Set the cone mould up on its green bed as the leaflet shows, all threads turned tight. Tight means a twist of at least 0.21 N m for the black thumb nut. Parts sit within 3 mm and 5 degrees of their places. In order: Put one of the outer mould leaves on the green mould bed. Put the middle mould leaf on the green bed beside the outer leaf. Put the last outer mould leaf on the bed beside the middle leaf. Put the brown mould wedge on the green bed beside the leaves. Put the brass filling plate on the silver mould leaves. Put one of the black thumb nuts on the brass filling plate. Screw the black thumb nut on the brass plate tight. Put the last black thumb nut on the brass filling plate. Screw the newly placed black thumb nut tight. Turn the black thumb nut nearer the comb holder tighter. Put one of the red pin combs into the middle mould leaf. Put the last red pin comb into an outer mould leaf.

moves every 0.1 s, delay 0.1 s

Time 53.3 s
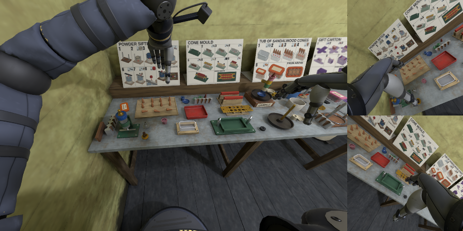C545 R594562318500600500491500600096t515488623i521606624m504606625r487607622l472604602e625516219 L494549353500600500509500400096t515512623i521394624m504394625r487393622l472396602e424527303

hold
B500500498
B500500492
B500500484
B500500475
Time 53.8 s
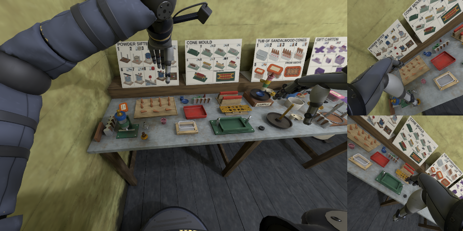C545 R594562318500600500491500600096t515488623i521606624m504606625r487607622l472604602e626516219 L494549353500600500509500400096t515512623i521394624m504394625r487393622l472396602e423527303

R501500499 B500500467
B500500459
R501500499 L501500500 B500500452
B500500446
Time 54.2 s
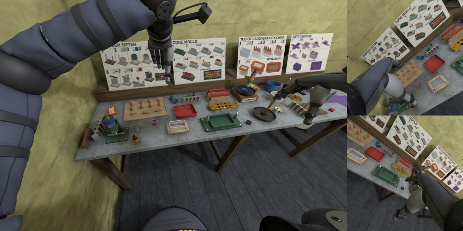C545 R594562317500600500491500600096t515488623i521606624m504606625r487607622l472604602e625516221 L494549353500600500509500400096t515512623i521394624m504394625r487393622l472396602e422527302

L501500499 B500500440
L501499499 B500500434
B500500429
R501500499 B500500425
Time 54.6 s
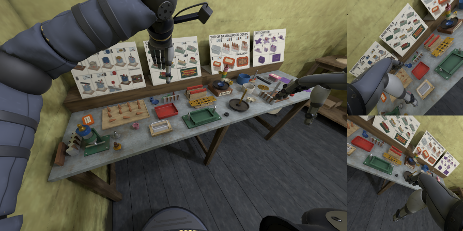C545 R594562317500600500491500600096t515488623i521606624m504606625r487607622l472604602e625516222 L495549353500600500509500400096t515512623i521394624m504394625r487393622l472396602e422527301

B500500422
L500500500 B500500419
B500500417
B500500416
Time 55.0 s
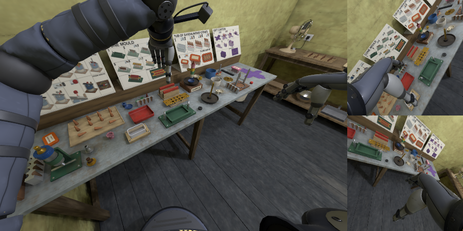C545 R594562317500600500491500600096t515488623i521606624m504606625r487607622l472604602e625516222 L495549353500600500509500400096t515512623i521394624m504394625r487393622l472396602e421527301

B500500415
L500500499 B500500415
B500500417
B500500419
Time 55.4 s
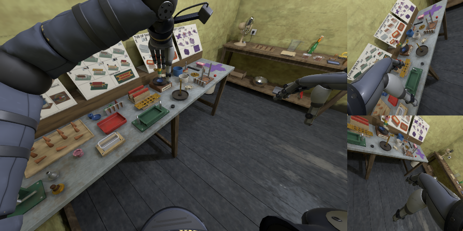C545 R594562317500600500491500600096t515488623i521606624m504606625r487607622l472604602e625516222 L495549353500600500509500400096t515512623i521394624m504394625r487393622l472396602e421527301

B500500422
B500500426
B500500430
B500500435
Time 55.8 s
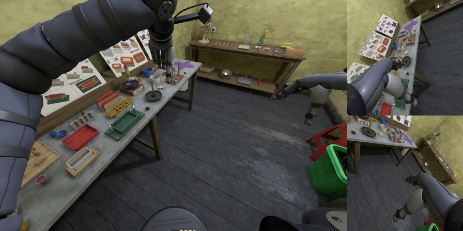C545 R594562317500600500491500600096t515488623i521606624m504606625r487607622l472604602e625516221 L495549353500600500509500400096t515512623i521394624m504394625r487393622l472396602e422527301

B500500441
R499499500 B500500447
B500500454
R499500500 L498500500 B500500461
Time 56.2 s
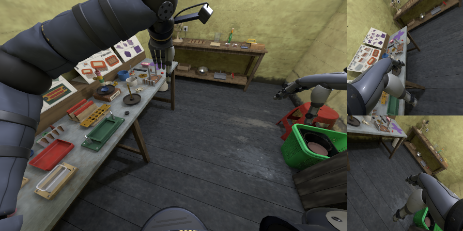C545 R594562317500600500491500600096t515488623i521606624m504606625r487607622l472604602e625516220 L495549353500600500509500400096t515512623i521394624m504394625r487393622l472396602e423527302

B500500469
B500500477
R498500501 B500500485
L498500500
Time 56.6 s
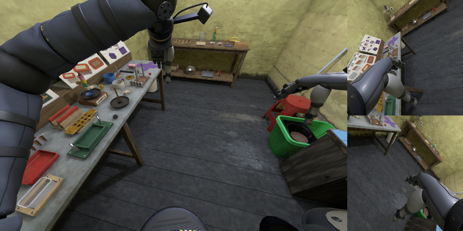C545 R594562317500600500491500600096t515488623i521606624m504606625r487607622l472604602e625516219 L494549353500600500509500400096t515512623i521394624m504394625r487393622l472396602e423527303

B504500499
B512500500
B522500500
B532500501
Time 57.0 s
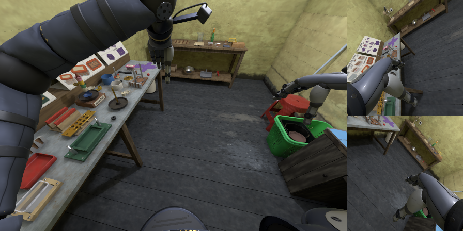C545 R594562318500600500491500600096t515488623i521606624m504606625r487607622l472604602e626516219 L494548353500600500509500400096t515512623i521394624m504394625r487393622l472396602e424527303

B541500501
B549500500
B555500500
L500500501 B561500500
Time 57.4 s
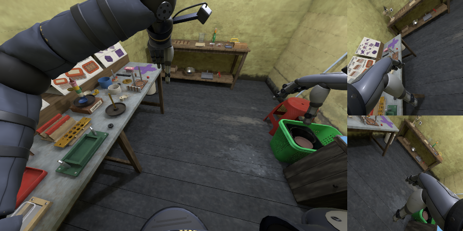C545 R594562318500600500491500600096t515488623i521606624m504606625r487607622l472604602e626516216 L494549353500600500509500400096t515512623i521394624m504394625r487393622l472396602e424527301

B565500500
B568500500
B570500500
B570500500
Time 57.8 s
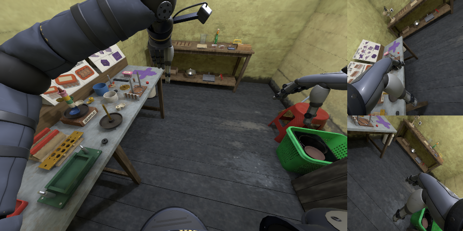C545 R594562318500600500491500600096t515488623i521606624m504606625r487607622l472604602e626516215 L494549353500600500509500400096t515512623i521394624m504394625r487393622l472396602e424527299

B568500500
B564500500
R500499499 B559500500
B553500500
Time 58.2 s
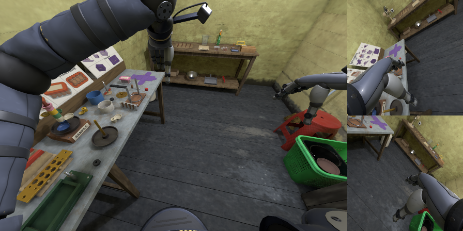C545 R594562318500600500491500600096t515488623i521606624m504606625r487607622l472604602e626516215 L494549353500600500509500400096t515512623i521394624m504394625r487393622l472396602e424527299

B546500500
B538500500
B529500500
B519500500
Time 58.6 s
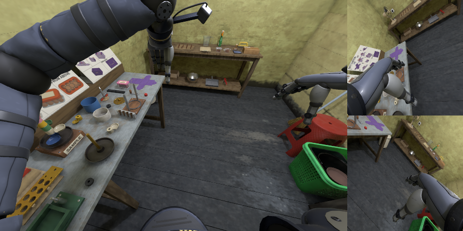C545 R594562318500600500491500600096t515488623i521606624m504606625r487607622l472604602e626516216 L494549353500600500509500400096t515512623i521394624m504394625r487393622l472396602e424527301

B509500500
B502500503
B499500510
B499500518
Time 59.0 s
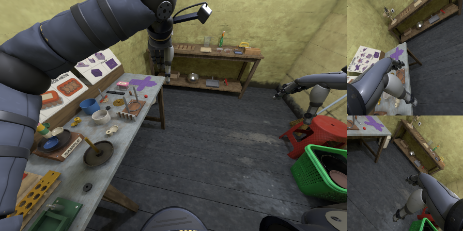C545 R594562318500600500491500600096t515488623i521606624m504606625r487607622l472604602e625516219 L494549353500600500509500400096t515512623i521394624m504394625r487393622l472396602e424527303

B500500527
R498500502 L498501502 B500500535
B500500542
L498500499 B500500548
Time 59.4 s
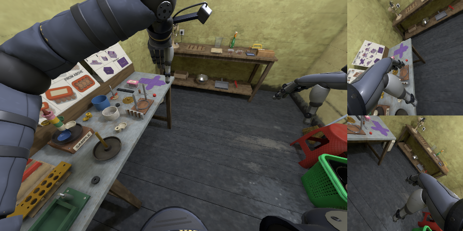C545 R594562318500600500491500600096t515488623i521606624m504606625r487607622l472604602e625516217 L494549353500600500509500400096t515512623i521394624m504394625r487393622l472396602e425527304

B500500555
R499500500 B500500562
B500500567
L499500500 B500500571
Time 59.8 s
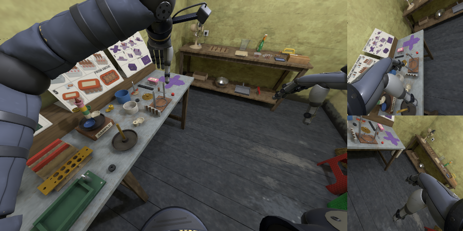C545 R593562318500600500491500600096t515488623i521606624m504606625r487607622l472604602e625516216 L494549353500600500509500400096t515512623i521394624m504394625r487393622l472396602e425527305

B500500575
B500500579
B500500582
R499500501 B500500584
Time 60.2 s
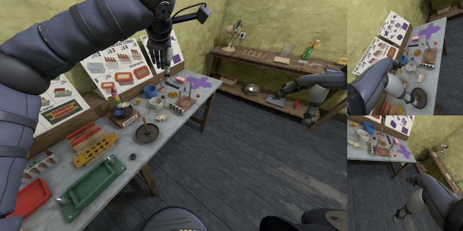C545 R593562318500600500491500600096t515488623i521606624m504606625r487607622l472604602e626516215 L494549353500600500509500400096t515512623i521394624m504394625r487393622l472396602e426527305

B500500585
B500500585
R500499499 B500500584
B500500582
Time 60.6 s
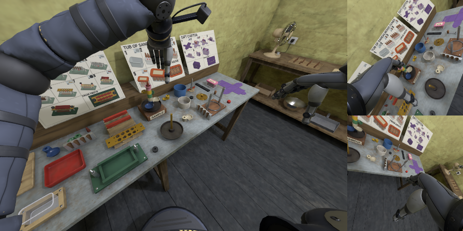C545 R593562318500600500491500600096t515488623i521606624m504606625r487607622l472604602e626516215 L494549353500600500509500400096t515512623i521394624m504394625r487393622l472396602e426527305

B500500580
B500500577
B500500574
R500500499 B500500569
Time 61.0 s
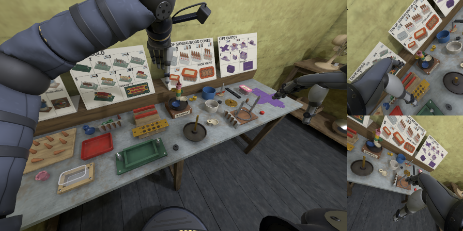C545 R593562318500600500491500600096t515488623i521606624m504606625r487607622l472604602e626516216 L494549353500600500509500400096t515512623i521394624m504394625r487393622l472396602e426527305

B500500564
B500500558
B500500552
B500500544
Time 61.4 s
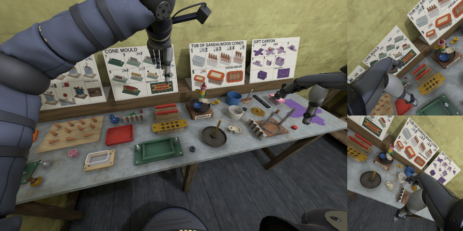C545 R593562318500600500491500600096t515488623i521606624m504606625r487607622l472604602e626516217 L494549353500600500509500400096t515512623i521394624m504394625r487393622l472396602e425527305

R501500499 B500500537
L501499500 B500500529
B500500522
B500500513
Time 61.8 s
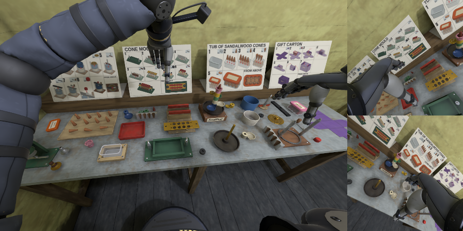C545 R594562318500600500491500600096t515488623i521606624m504606625r487607622l472604602e626516218 L494549353500600500509500400096t515512623i521394624m504394625r487393622l472396602e424527304

R501500499 L501500500 B500500506
hold
L501500499
hold
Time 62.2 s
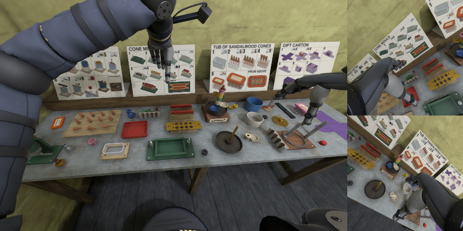C545 R594562318500600500491500600096t515488623i521606624m504606625r487607622l472604602e626516219 L494549353500600500509500400096t515512623i521394624m504394625r487393622l472396602e424527303

hold
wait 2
Ri501500500r500492501l500499501
Ri502500500m501500500r500462496l502480507
Rm502500500r502437471l505448498
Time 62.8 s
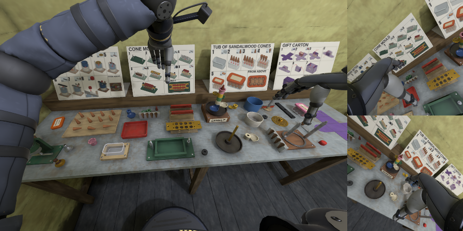C545 R594562318500600500491500600096t515488623i522605624m504606625r487601622l472603603e626516219 L494549353500600500509500400096t515512623i521394624m504394625r487393622l472396602e424527303

Ri502500500m502500500r502447450l507438471
Rr502474452l505459452
Rr501496473l502486462
Rl500500483
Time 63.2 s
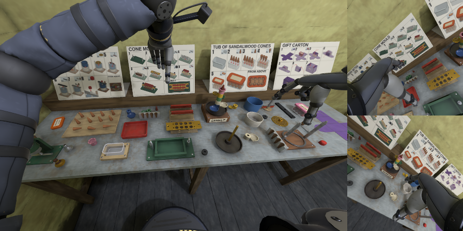C545 R594562318500600500491500600096t515488623i524605624m506606625r489540572l479538569e626516219 L494549353500600500509500400096t515512623i521394624m504394625r487393622l472396602e424527303

hold
R502502500500502500500t500508501i500489501m500492500r500500499l501501498
R506506500500506501500t500512501i500485501m500488500r500500499
R510510501500511502500t500512501i500487500m500488500
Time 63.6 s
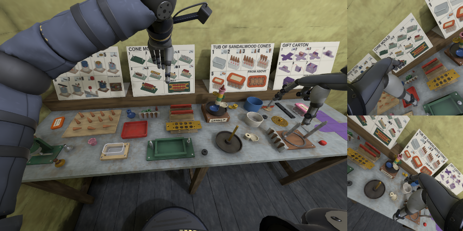C545 R594562318500600500493500600093t515492624i524598626m506602625r490540567l479539561e625516218 L494549353500600500509500400096t515512623i521394624m504394625r487393622l472396602e424527303

R513513502500515503500t500512500i500489500m500488500l500500499
R517517502500518503500t500513500i500488500m500488500
R521520502501521503500t500513500i500488500m500488500
R523522502501524504500t500512500i500495500m500488500
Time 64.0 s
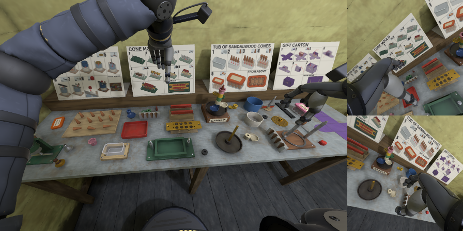C545 R601569318495600501517500599060t515508624i524582626m506586625r490540566l479539560e623513217 L494549353500600500509500400096t515512623i521394624m504394625r487393622l472396602e424527303

R523524501502526504500t500504500i500495500m500495500
R524524501502526504500t500503500m500495500
R524524502502526504500t500498500i500499500m500499500
R524524502503526503500t500507499i499497499m500495499r500500499l500500499
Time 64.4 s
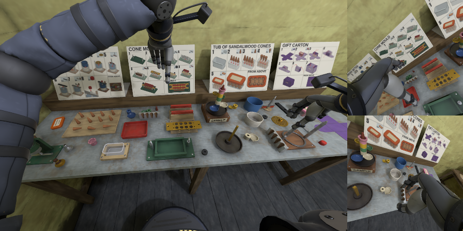C545 R611579319490599506552500586045t515516624i524576625m506577625r490540566l479539560e620507219 L494549353500600500509500400096t515512623i521394624m504394625r487393622l472396602e424527303

R523524502503526503500t500503500i500499500m500499500r500500499l501500500
R523524502503526503500t500508499i500495499m500496499l500500499
R523524502504526503500t500499500i500501500m500501500r500500501l500500501
R522525503504526502500
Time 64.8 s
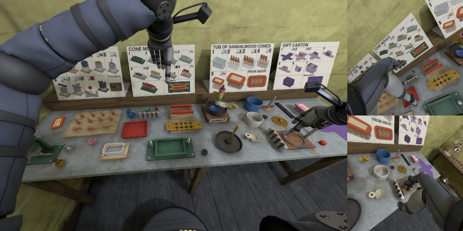C545 R621589320489598514580500560037t515521624i524573625m506574625r490540565l479539559e622508226 L494549353500600500509500400096t515512623i521394624m504394625r487393622l472396602e424527303

R520526504504526502500
R518527505504526501500
R516528506505526501500
R514529507504525501500
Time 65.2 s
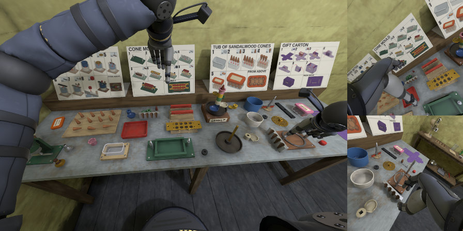C545 R630601322494597524597500526041t515519624i523575625m506575625r490540566l478539560e628516234 L494549353500600500509500400096t515512623i521394624m504394625r487393622l472396602e424527303

R512530507504523500500
R510529508503516500500
R509529510501508500500
R508525509
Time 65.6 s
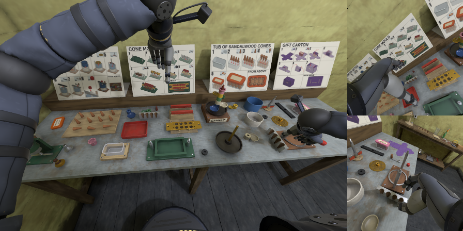C545 R635613326500596529600501498041t515519624i523575625m506575625r490540566l478539560e634532243 L494549353500600500509500400096t515512623i521394624m504394625r487393622l472396602e424527303

R505519506
R503511504
R501505502
hold
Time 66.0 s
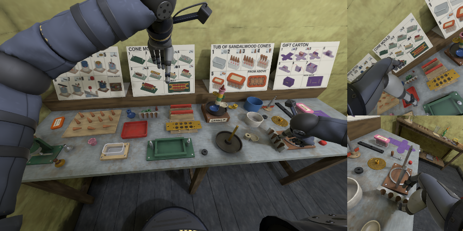C545 R637621329501596529600500497041t515519624i523575625m506575625r490540566l478539560e636541247 L494549353500600500509500400096t515512623i521394624m504394625r487393622l472396602e424527303

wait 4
R499499500
hold
hold
hold
R501506503501499499500t500504500i500496500m500496500
R503512505
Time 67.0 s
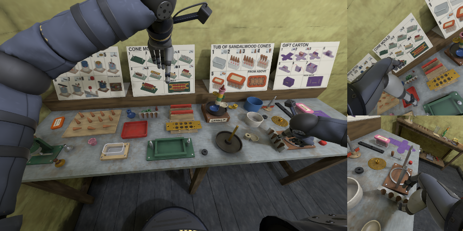C545 R637621329501596529600500497041t515519624i523575625m506575625r490540566l478539560e636541247 L494549353500600500509500400096t515512623i521394624m504394625r487393622l472396602e424527303

R503516505t500504500m500496500
R502516503t500503500i500497500m500496500
R500513500t500503500i500497500m500496500
R500509499t500503500i500496500m500496500
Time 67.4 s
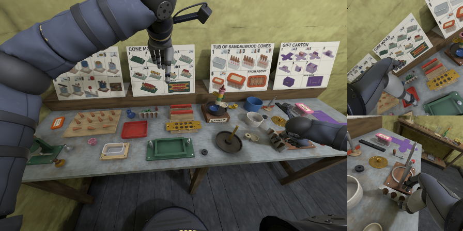C545 R638627331501595530600500498033t515523624i523571625m506571625r490540566l478539560e637547248 L494549353500600500509500400096t515512623i521394624m504394625r487393622l472396602e424527303

R500505500t500503500i500497500m500496500
Rt500503500i500497500m500496500
Rt500503500i500497500m500496500
Rt500503500i500497500m500496500
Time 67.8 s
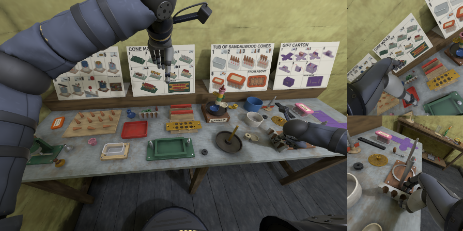C545 R638629331501595530600500498025t515526624i523567625m506565625r490540566l478539560e637549249 L494549353500600500509500400096t515512623i521394624m504394625r487393622l472396602e424527303

Rt500503500i500497500m500496500
Rt500504500i500497500m500496500
Ri500497500m500496500
Rt499504500i500496500m500496500
